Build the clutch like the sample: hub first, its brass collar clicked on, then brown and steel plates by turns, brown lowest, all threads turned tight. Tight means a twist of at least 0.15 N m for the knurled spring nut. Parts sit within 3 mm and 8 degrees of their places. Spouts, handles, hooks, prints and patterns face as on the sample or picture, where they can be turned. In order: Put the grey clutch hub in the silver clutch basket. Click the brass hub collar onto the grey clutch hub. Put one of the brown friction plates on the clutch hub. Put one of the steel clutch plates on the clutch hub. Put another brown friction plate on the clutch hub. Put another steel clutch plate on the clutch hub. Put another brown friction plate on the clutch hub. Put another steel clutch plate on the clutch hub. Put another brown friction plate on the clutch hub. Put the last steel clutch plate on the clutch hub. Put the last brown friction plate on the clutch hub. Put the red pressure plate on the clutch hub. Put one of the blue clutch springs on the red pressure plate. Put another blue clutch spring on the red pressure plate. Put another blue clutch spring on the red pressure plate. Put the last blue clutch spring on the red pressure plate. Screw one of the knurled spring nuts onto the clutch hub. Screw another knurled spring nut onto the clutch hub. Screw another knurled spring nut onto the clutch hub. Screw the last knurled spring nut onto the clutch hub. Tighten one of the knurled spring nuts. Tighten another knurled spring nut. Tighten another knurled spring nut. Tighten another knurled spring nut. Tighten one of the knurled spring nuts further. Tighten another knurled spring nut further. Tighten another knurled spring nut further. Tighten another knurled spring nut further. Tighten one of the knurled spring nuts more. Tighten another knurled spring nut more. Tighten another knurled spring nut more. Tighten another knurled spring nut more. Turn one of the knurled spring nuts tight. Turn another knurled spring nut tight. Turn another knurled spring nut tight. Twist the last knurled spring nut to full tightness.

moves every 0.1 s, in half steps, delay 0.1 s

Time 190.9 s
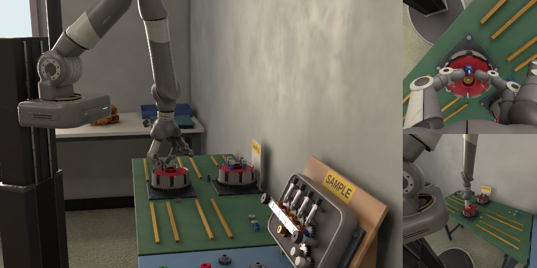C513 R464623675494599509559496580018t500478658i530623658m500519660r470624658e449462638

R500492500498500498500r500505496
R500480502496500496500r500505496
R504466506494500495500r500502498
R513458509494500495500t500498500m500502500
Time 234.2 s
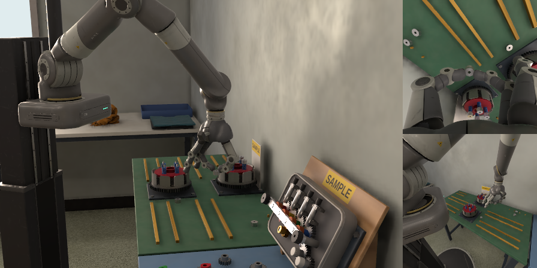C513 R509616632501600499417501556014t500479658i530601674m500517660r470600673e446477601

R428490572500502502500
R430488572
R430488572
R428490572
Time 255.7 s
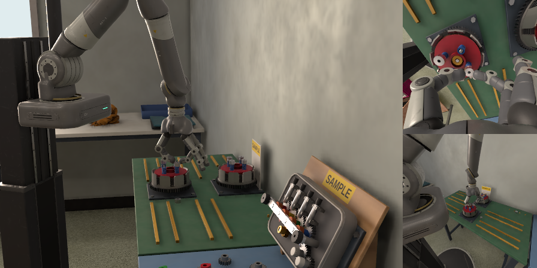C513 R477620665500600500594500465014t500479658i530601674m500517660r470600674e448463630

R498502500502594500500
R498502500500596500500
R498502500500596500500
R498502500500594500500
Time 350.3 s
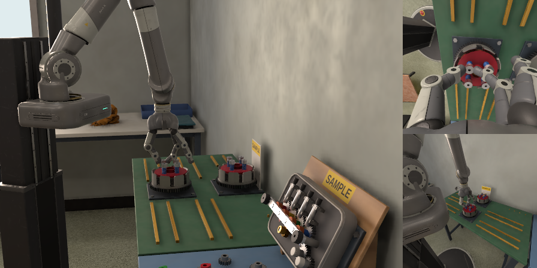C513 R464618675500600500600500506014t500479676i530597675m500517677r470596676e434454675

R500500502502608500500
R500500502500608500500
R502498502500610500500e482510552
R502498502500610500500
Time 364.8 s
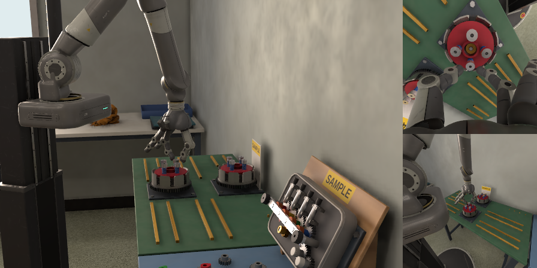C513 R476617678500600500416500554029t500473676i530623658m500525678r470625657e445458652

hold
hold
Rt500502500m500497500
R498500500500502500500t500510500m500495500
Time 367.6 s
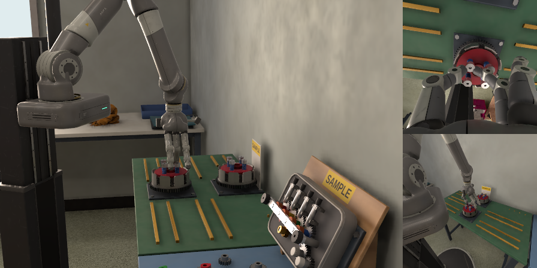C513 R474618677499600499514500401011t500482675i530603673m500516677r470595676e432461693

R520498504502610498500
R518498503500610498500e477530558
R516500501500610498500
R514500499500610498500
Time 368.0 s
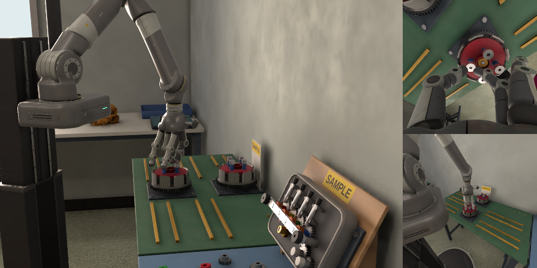C513 R474618679499600500434499425011t500483675i530603673m500517677r470595676e427467705

R512498495500610498500
R510498495498610498500
R506500496498608498500
R504500496500604498500
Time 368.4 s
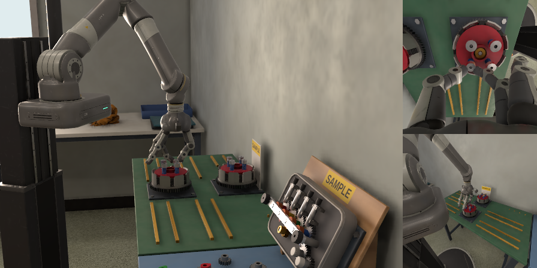C513 R476618679500600500400500500010t500484675i530603673m500517677r470595676e422474716

R500498496500590500500
R498498496500572500500
R498500498500544500500
hold
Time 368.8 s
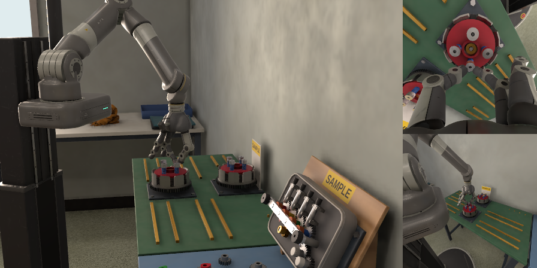C513 R477618679500600500423500564010t500483675i530603673m500516677r470595676e419482723

R494498497i500505497m500478490
hold
Rt500513494i500504498m500483493
R494498495500502502500t500505498i500499501m500494498
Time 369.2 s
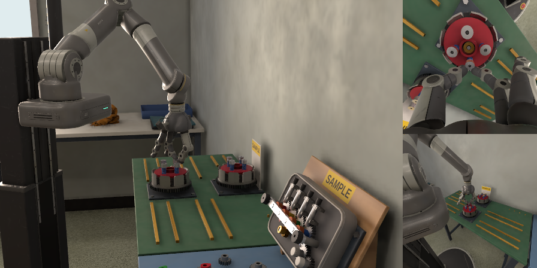C513 R477618679501600500428500569006t500483675i530606672m500513676r470595676e418483724

R494498495500506502500t500499500i500497502m500501500
R492498495498506500500t500498500m500502500
R492498495498504500500t500497500m500503500
R494496495t500497500m500503500
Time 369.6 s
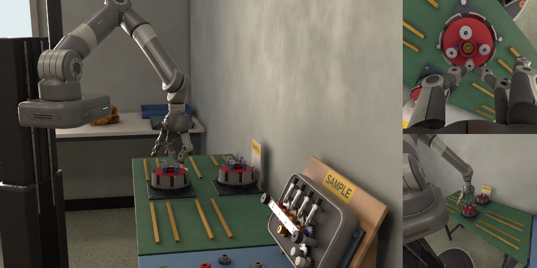C513 R477618679501600500430500572011t500481675i530604673m500515677r470595676e418483724

R496492496500494502500t500493500i500509494m500509501r500513493
R496488498500470502500t500492500i500508495m500509501r500520489
R498484498500442500500i500513490r500520488
R500484498500416500500t500497500i500507494r500517488
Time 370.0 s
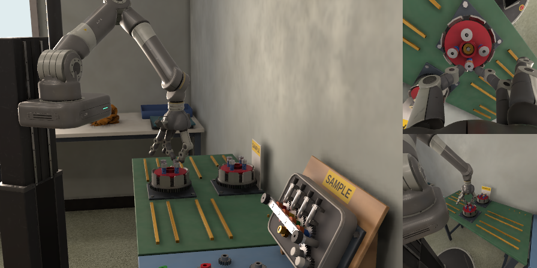C513 R476616679500600500424500565025t500474676i530610669m500523677r470606670e418480723

R500488498500398500500i500509493r500511492
R500492498500390500500i500509493r500507494
R498496496500388500500i500507494r500503497
R498500494500386500500
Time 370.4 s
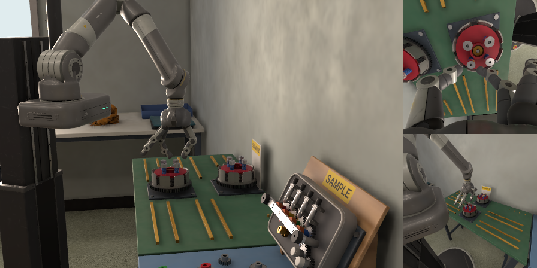C513 R476614678500600500400500497031t500471676i530621660m500526678r470623659e420470713

R495500492500386500500t500502500m500499500
R493498491500388500500t500504499i500502498m500495499r500500501
R491498489500388500500t500502500i500503497m500499500r500501500e518472446
R491500487500390500500t500504499i500502498m500494498r500498502
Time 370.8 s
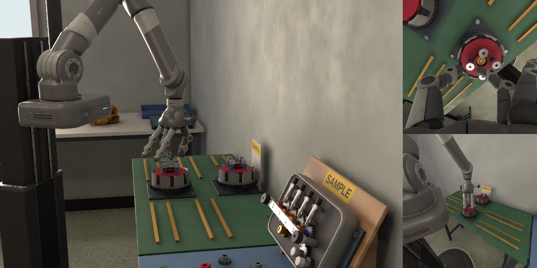C513 R475614677500600500431500428030t500472676i530621660m500525678r470624657e425462700

R491500485500388500500t500500501i500505496m500501501r500499500
R491500483500388500500r500501499
R489500483500390500500i500504497r500505496
R487498485500388500500
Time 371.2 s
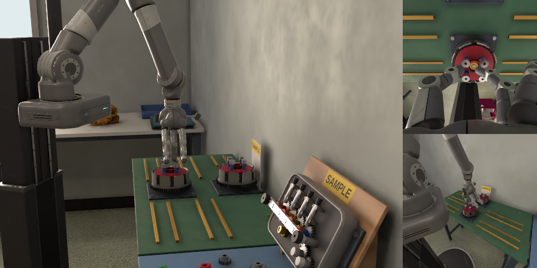C513 R473614673500600500521500402026t500474676i530624658m500523678r470620661e430457687

R489498485500388500500r500502498
R489500483500388500500
R487500483500388500500
R489500485500388500500
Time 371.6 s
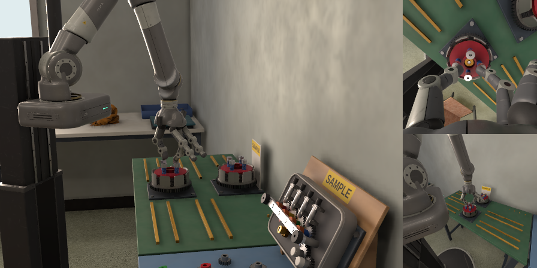C513 R470614670501600500589500453027t500473676i530624658m500524678r470624657e432453674

R489500485498390500500
R489500487498390502500
R491500489500388502500
R493500489500388500500
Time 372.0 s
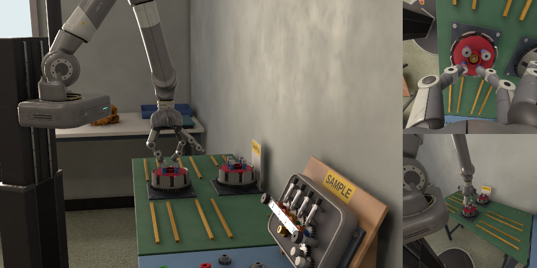C513 R468614667500600500593500538027t500473676i530624658m500524678r470624657e434451664

R493500491500390500500
R494500495500390500500
R496500496500390500500e504500474
R498500498500390500500
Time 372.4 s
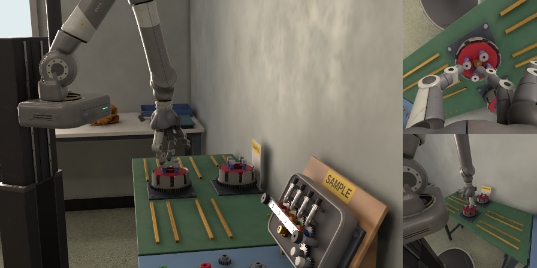C513 R466614665500600500530500595027t500473676i530624658m500524678r470624657e435451655

R498500500498388500500
R500506498498388500500
R500512498500392500500
R500518500500406500500
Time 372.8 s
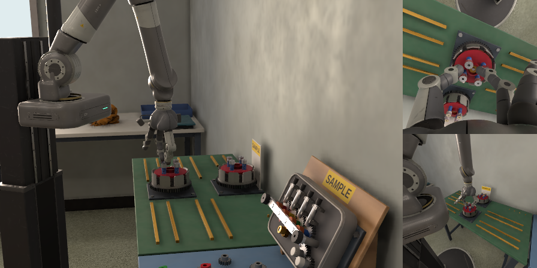C513 R466614665500600500447500584027t500473676i530624658m500524678r470624657e437452649

R500520500500428500500
R500514500500460500500
R500504500500488500500
hold
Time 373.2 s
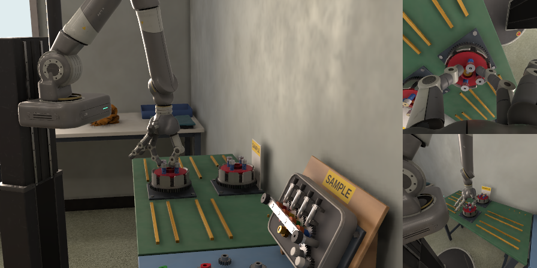C513 R466618665500600500410500543027t500473676i530624658m500524678r470624657e441455646

hold
Rt500504500m500496500
Rt500506500m500495500
R500500500500502500500t500506500m500495500
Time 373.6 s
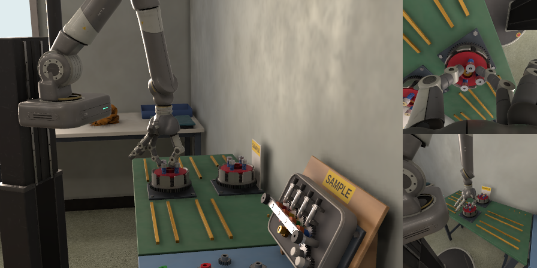C513 R466618665500600500410500543026t500474676i530624658m500523678r470624657e441455646

R500500500500508500500t500506500m500495500
R500500500500532500500t500502499m500496499
R500500500500558500500t500506497i500498502m500489495r500495504
R500500500500584500500t500510496i500493506m500483493r500493506
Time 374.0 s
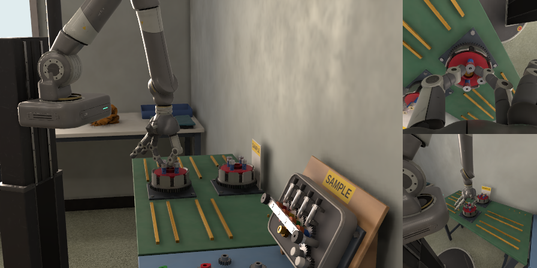C513 R466618665500600500419500558017t500479676i530624658m500519678r470624657e441455647

R500500500500604500500t500512495i500490508m500482493r500492506
R498498500500612500500t500514494i500490507m500481492r500492506
R498498502500612500500t500516493i500492506m500480491r500492506
R496498502500612500500t500518492i500492505m500478490r500492505
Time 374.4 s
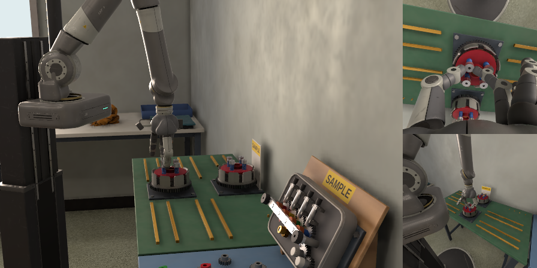C513 R467618664500600500485500599013t500479676i530613667m500516677r470614665e440454653

R496498504502612500500i500492505r500492505
R497498506502612500500r500492505
R497498506500612500500i500493504m500480490r500492505e491500537
R497498508500612500500i500494503r500492505
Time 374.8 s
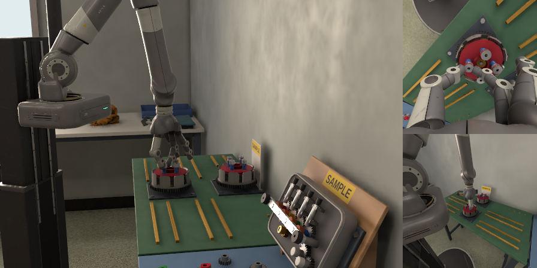C513 R467618663500600500566500575013t500478676i530605672m500514677r470605671e439454658

R499498510502612500500
R499498512502612500500i500496502m500478489r500496502
R501498514500612500500i500496502
R503498514500612500500
